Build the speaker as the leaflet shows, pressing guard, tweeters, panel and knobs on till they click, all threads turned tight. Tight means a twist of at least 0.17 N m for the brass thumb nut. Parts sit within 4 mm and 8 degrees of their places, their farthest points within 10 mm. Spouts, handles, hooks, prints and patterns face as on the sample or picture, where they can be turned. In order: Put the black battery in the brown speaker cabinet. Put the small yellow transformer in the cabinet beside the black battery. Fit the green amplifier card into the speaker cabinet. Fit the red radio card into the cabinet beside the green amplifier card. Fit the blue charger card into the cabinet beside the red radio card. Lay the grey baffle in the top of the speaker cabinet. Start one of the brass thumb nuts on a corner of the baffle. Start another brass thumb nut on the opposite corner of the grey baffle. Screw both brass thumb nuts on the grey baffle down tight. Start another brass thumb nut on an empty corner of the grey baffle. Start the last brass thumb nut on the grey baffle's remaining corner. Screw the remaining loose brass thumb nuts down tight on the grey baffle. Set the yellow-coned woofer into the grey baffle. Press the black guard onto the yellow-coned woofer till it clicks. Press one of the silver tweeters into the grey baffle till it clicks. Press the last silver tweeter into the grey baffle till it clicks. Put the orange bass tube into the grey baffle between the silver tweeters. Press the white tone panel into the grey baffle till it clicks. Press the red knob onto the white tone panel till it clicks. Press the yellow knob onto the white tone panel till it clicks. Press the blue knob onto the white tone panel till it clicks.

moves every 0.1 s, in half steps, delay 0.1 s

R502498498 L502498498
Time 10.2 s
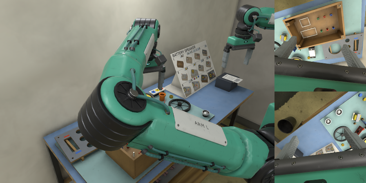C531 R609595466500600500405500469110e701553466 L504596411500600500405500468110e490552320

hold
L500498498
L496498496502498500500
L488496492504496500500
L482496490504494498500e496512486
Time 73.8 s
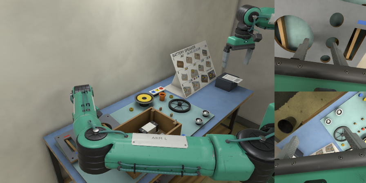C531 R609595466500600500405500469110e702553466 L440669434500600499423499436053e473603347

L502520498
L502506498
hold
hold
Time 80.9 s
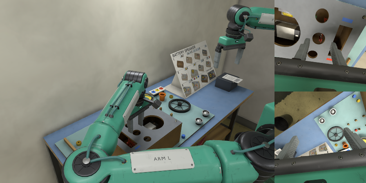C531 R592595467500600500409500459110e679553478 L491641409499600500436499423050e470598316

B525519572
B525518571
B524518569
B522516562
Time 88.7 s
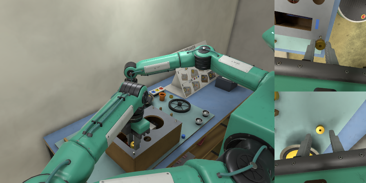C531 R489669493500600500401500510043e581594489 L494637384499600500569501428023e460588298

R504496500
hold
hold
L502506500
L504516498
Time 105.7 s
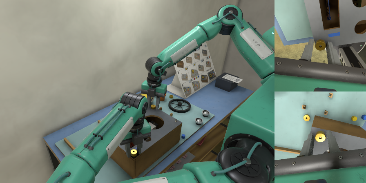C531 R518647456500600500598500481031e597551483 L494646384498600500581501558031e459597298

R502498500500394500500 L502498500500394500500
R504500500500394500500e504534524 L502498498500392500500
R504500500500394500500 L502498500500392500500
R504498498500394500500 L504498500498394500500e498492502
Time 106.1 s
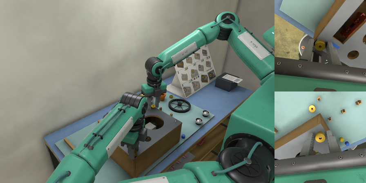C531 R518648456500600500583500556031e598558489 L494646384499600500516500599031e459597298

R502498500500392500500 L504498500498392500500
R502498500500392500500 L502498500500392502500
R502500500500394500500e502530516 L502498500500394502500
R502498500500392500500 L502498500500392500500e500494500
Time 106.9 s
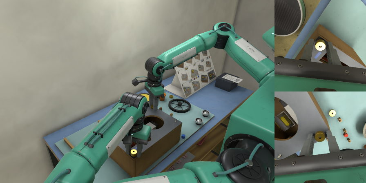C531 R518647456500600500443500582031e600570495 L494646384499600500401499515031e459595298

R502498498500392500500 L504498500500394500500e500492502
R504498498500392500500 L504498500500392500500
R504498500500392500500 L502498500500392500500
R502500500500394500500e498522506 L502498500500394500500
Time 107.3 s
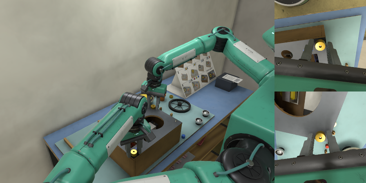C531 R518647456500600500401500517031e600575498 L494646384499600500420499440031e460594298

R502500500500394500500 L502498500500392502500e500492504
R502498500500392500500 L504498500500392502500
R504498500500394500500 L504498500500394500500
R504498500500394500500e498518504 L502498500500392500500
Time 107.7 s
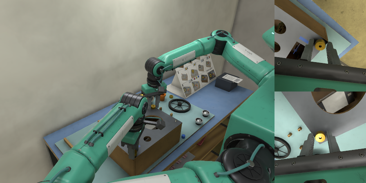C531 R518647456500600500419500442031e600580499 L494646384498600500486500401031e460593298

R502498500500392500500 L502498500500392500500
R502498500500394500500 L502498500500396500500e500490500
R502498500500410500500 L502498500500408500500
R502498500500432500500 L504496500500430500500
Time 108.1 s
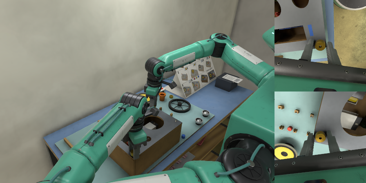C531 R518647456500600500482500402031e600583500 L494646384499600500559501419031e460591298

R504500500500486500500 L504498500500486500500
R504498500500540500469e500492498 L502498500500542502469
R504498500500580500500 L502498500500580502500
R502498500500600500500 L504498498500600500500
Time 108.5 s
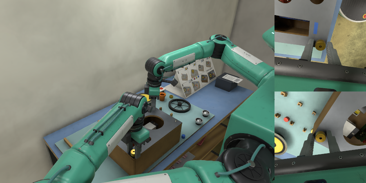C531 R518647456500600500481500402024e600582500 L494646384498600500557501418023e460592298

R502498502500608500500e498484494 L502498500500606500500e498502500
R502498502500608500500 L502498500500608500500
R502498502500606500500 L502498500500606500500
R502498502500608500500e498480492 L502498500500606500500e498502502
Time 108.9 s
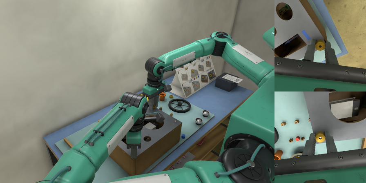C531 R518647456500600500417500444023e600579499 L494646384498600500483500401023e460593298

R502498502500608500500 L502498500500608500500
R502498502500606500500 L504498500500608500500
R502498502500608500500 L504498500500608500500
R504498502500608500500e498476490 L504498500500606500500e500500502
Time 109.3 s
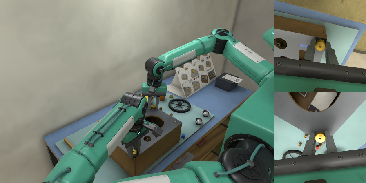C531 R518648456500600500402500520023e600574497 L494646384498600500418499443023e459594298

R504498502500606500500 L504498500500606500500
R504498502500606500500 L504498500500606500500
R504498502500608500500 L504498500498608500500
R504498502500608500500e494474486 L504498500498608500500e498502502
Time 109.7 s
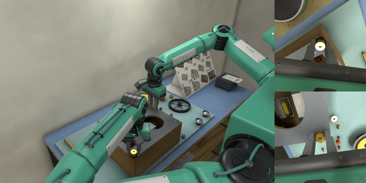C531 R517648456500600500445500584023e600569495 L494646384498600500402498518023e459595298

R504498500500606500500 L504498500498606500500
R504498500500608500500 L504498500498608500500
R504498500500606500500 L504498500498606500500e498502506
R504498500500608500500 L504498500498608500500
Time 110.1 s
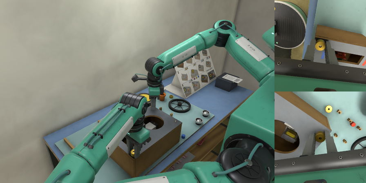C531 R517648456500600500521500598023e599563492 L494646384499600500443499582023e459596298

R504498500500608500500e492468478 L504498500498608500500
R504498500500608500500 L504498500500608500500
R504498500500608500500 L504498500500608500500e500498504
R504498498500608500500 L504498500498608500500
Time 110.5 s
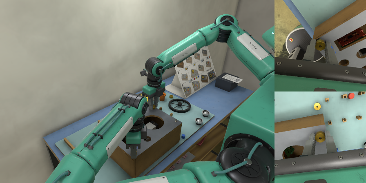C531 R518648456500600500584500554023e598556488 L494646384499600500518500598023e459596298

R504498498500608500500 L504498500500608500500
R502498498500606500500 L504498500500606500500
R502498498500606500500 L504498500500606500500
R502498498500606500500e486464462 L502498500500606500500e498500504
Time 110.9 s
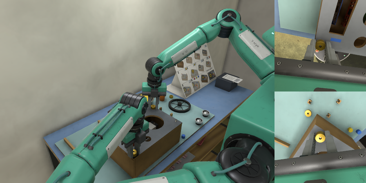C531 R518648456500600500598500478023e597549482 L494646384499600500582501557023e459597298

R502498498500594500500 L504498500500594500500
R502498498500572500500 L502498500500574500500
R502496498500542500500 L502498500500542500500
hold
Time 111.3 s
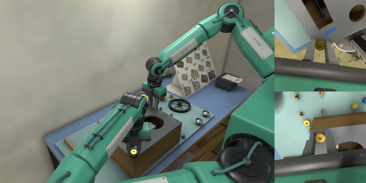C531 R518648456500600500567500426023e595543476 L494647384499600500600501498023e459598299

L502498500500502500500
hold
hold
R502496498500498500510 L502498500500500500510
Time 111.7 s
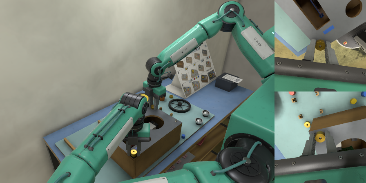C531 R518648456500600500565500424023e595543475 L494647384499600500600501495023e459598298

R502496498500498500508 L502498500500500500508
R502498500
L504498500
R502498502500496500500 L504498500500494502500
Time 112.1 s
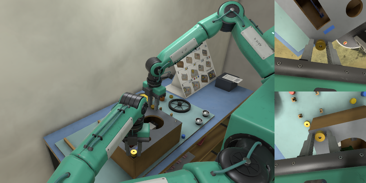C531 R518648456500600500565500424031e595543475 L494647384499600500600501495031e459598299

R502498500500472500500 L504498500500472502500
R504498500500442502500 L504498500500444500500
R504500500500416500500 L502498500500416500500e500494500
R504500500500400500500 L502498500500400500500
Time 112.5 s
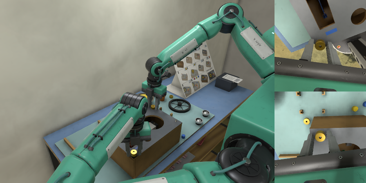C531 R518648456500600500588500453031e596547480 L494647384498600500595502532031e459597299

R502498500500394500500 L502498500500394500500
R502498500500394500500 L504498498500394500500
R502500500500392500500 L504498498500392500500e502494504
R504500500500394500500e502536524 L502498500500392500500
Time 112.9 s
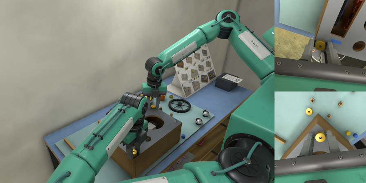C531 R518648456500600500596500529031e598555487 L494647384499600500544501590031e459597298

R504498500500394500500 L502498500500392500500
R502498500500394500500 L502498500500394502500
R502500500500392500500 L504498500498392500500
R502498500500392502500e502530518 L504498502500392500500
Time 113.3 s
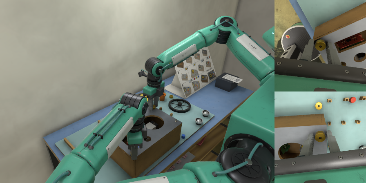C531 R518648456501600500547500588031e599562491 L494646384499600500467500595031e459596298

R504498500500392500500 L502498500500392500500
R504498500500392500500 L502498498500392500500e502490500
R504500500500394500500 L502498500500394500500
R504500500500394500500e502526512 L502496502500394500500
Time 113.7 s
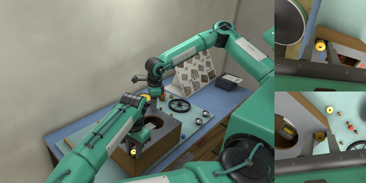C531 R518648456500600500470500595031e599568495 L494646384499600500410499543031e459594298

R502498500500392500500 L504498500500392500500
R502498500500394500500 L504498498500392500500
R502498500500394500500 L502498498500392500500
R504498500500392500500e498522506 L502498500498394500500e498494506
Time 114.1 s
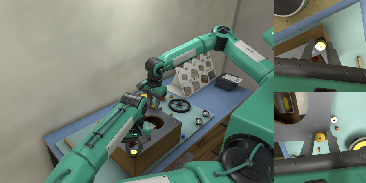C531 R518648456500600500411500545031e600574497 L494646384499600500406499465031e460594298

R504498500500392500500 L502498500498394500500
R502498498500392500500 L504498500500392500500
R502500500500392498500 L504498500500392502500e498494498
R502498500500392498500 L502498500500392502500
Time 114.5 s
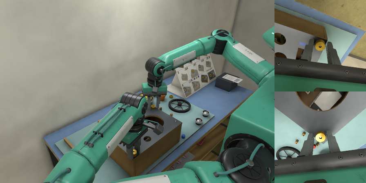C531 R518647456500600500405500469031e600578498 L494646384499600500458499409031e460593298

R504500500500392500500e498516504 L502498500500392500500
R502498500500394500500 L502498500500394500500
R502498500500394500500 L502498500500394500500
R504500500500396500500 L504498500500394500500e500496502
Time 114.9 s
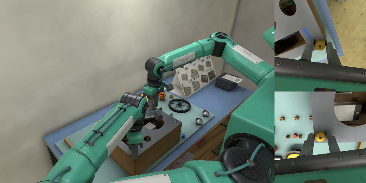C531 R518648456500600500456500410031e600582499 L494646384499600500535500406031e460593298

R504498500500410500500 L504498500500408502500
R504498500500430500500 L504498500500432502500
R502498500500486500500e498498498 L502498500500488500500
R502498500500542500469 L502498500500542500469
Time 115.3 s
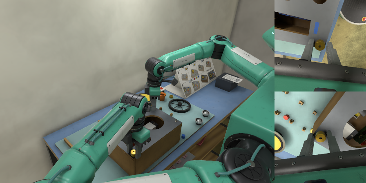C531 R518648456500600500499500400031e600584500 L494646384498600500572501431031e460592298

R502498498500580500500 L502498500500580500500e500496504
R502498500500600500500 L504498500500600500500
R502498500500606500500 L504498500500606500500
R502498500500608500500e498482494 L504498500500608500500
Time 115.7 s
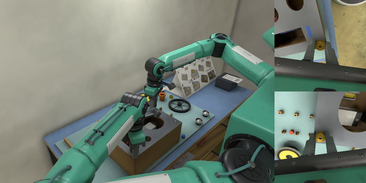C531 R518648456500600500437500422023e600581499 L494646384498600500513500401023e460592298

R502498502500606500500 L504498500500606500500
R502498502500608500500 L504498500500608500500e498504500
R502498502500608500500 L504498500500608498500
R504498502500608500500 L504498500500608498500
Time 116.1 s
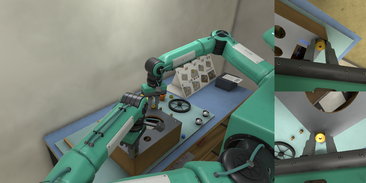C531 R518648456500600500401500490023e600577498 L494647384498600500439499421023e459594298

R504498502500608500500e498478492 L504498500500608498500e500502500
R504498500500608500500 L504498500500608498500
R504498500500608500500 L504498500500608500500
R504498500500608500500 L504498500500608500500
